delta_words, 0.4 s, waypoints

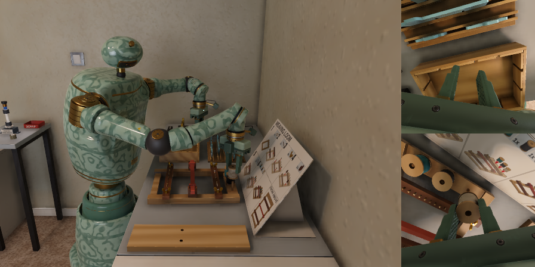R 127 487 1023, -1 100 -1, 73 0 -69, 33. L -4 475 1452, 0 100 0, -45 0 -89, 30. Base. Camera 602, 0 32 95, 100 -1 0

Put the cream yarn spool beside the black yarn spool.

R right 2 down 7 tipright 1 close 10 L near 1 B500500500
